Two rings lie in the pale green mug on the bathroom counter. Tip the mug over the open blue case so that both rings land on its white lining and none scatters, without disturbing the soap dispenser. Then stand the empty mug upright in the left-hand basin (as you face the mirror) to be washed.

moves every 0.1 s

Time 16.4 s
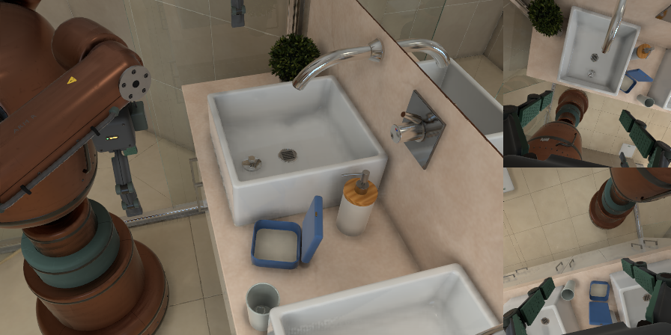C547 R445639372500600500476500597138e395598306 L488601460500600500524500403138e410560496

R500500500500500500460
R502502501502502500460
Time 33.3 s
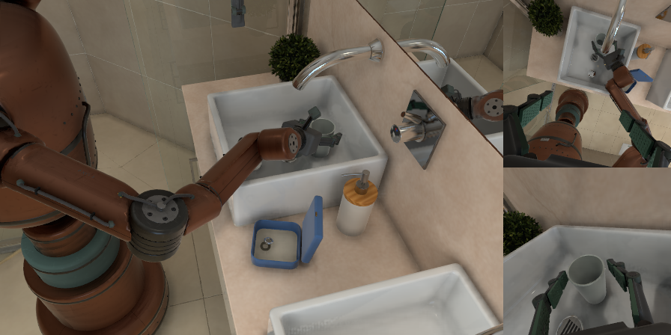C547 R549696470552548571581500441090e456653357 L488601460500600500524500403138e410560496

R489460483498500502500
R485451477498500502500
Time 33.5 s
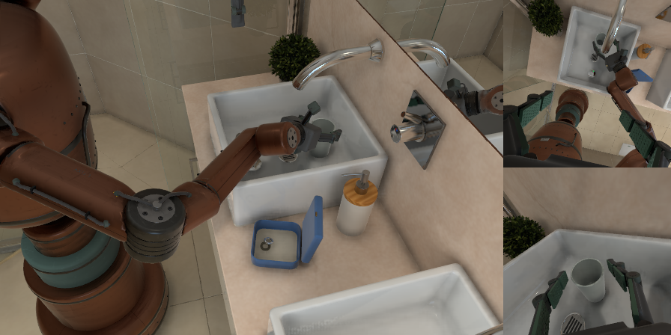C547 R548690467551549570581500441090e456649355 L488601460500600500524500403138e410560496

R482446472498500502500
R480447470498500501500e488460465
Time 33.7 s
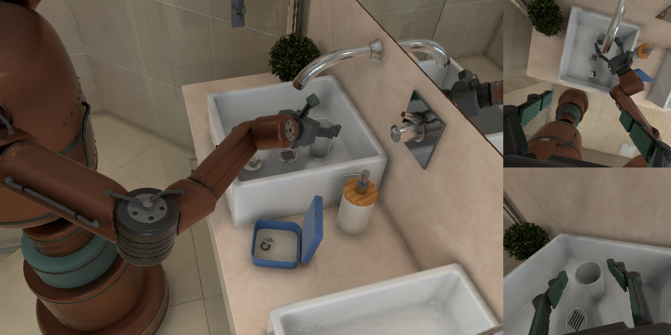C547 R545682463551550570581500441090e455642350 L488601460500600500524500403138e410560496

R480451470498500501500e486464467
R483460476
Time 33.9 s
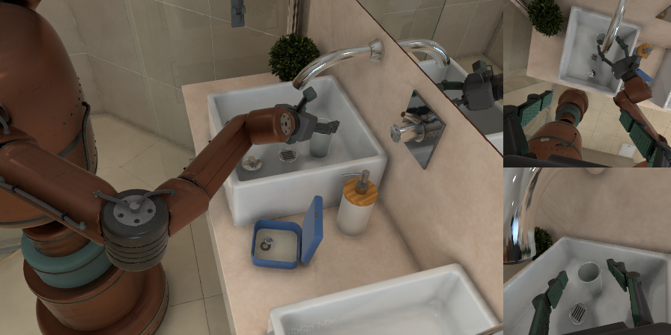C547 R542675458551551569580500441090e453637344 L488601460500600500524500403138e410560496

R487470482
R492481489
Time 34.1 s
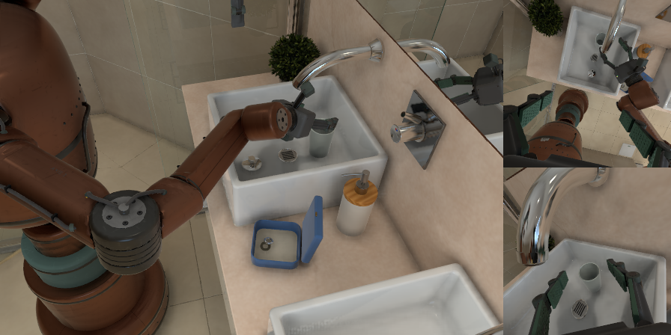C547 R540670455551552569580500441090e451633341 L488601460500600500524500403138e410560496

hold
hold
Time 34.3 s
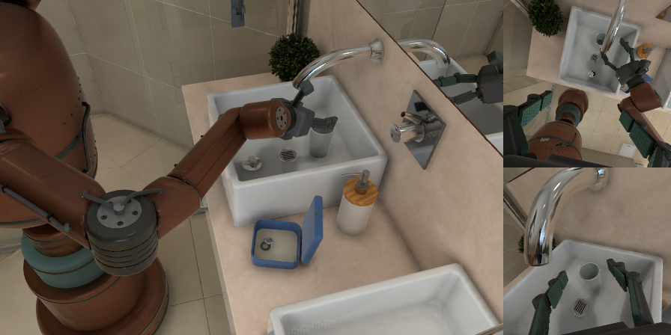C547 R540669455551552569581500441090e450631339 L488601460500600500524500403138e410560496

R499499500
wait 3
R500500500500501500500
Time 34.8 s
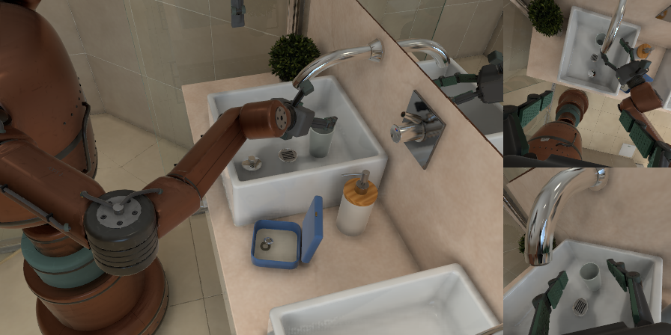C547 R539669455551552569581500441090e450631339 L488601460500600500524500403138e410560496

hold
hold
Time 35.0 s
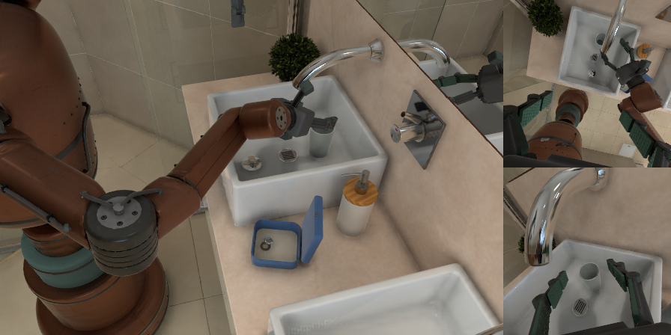C547 R540669454551552569580500440090e450631339 L488601460500600500524500403138e410560496

R499499500500500500500
hold
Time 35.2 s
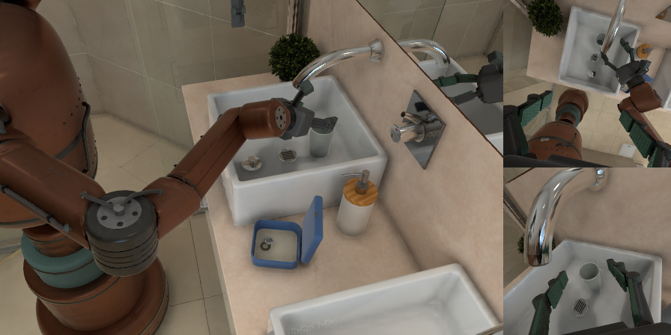C547 R540669454551552569580500440090e450631339 L488601460500600500524500403138e410560496

hold
hold
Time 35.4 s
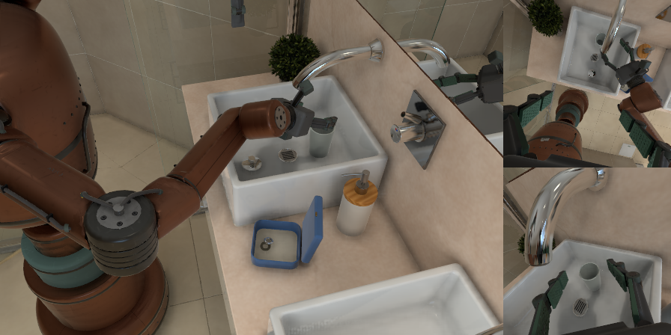C547 R539669454551552569580500440090e450631339 L488601460500600500524500403138e410560496

hold
hold
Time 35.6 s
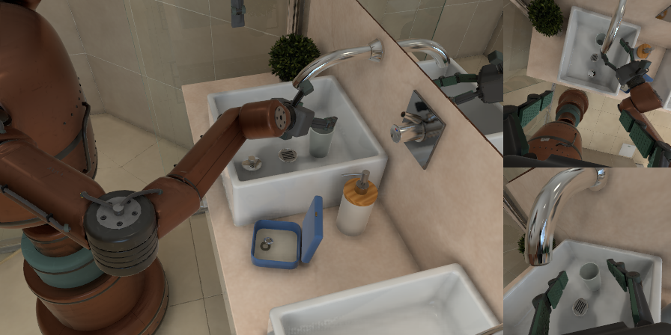C547 R539669454551552569580500440090e450631339 L488601460500600500524500403138e410560496

hold
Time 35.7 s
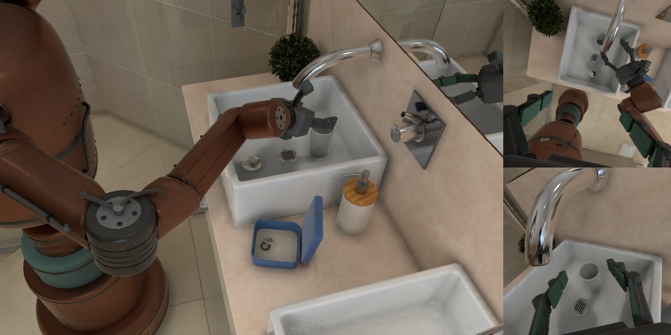C547 R539669454551552569580500440090e450631339 L488601460500600500524500403138e410560496

hold
hold
R500500501
done
